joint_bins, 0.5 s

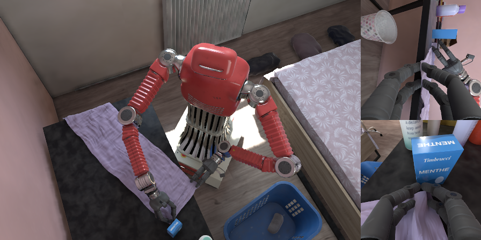R joints 86 12 -80 60 96 -45 59, 722 89 768, 28 68 -67, 93 -37 0, 0, tips 19 -7 147, 18 8 147, -18 20 148, -18 -18 147. L joints 84 49 -123 134 -34 -74 -71, 508 122 744, 92 -31 -24, 23 -8 97, 0, tips 19 6 147, 18 -4 147, -18 -2 147, -18 7 147. Torso joints 268. Camera 992 244 2355, -43 -19 -88, -43 90 2

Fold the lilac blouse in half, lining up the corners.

128 128 128 128 128 128 128 0 128 132 128 128 124 128 128 123 128 128 132 128 128 128 128 128 128 128 128 0 128 128 128 128 128 128 128 128 128 128 128 128 128
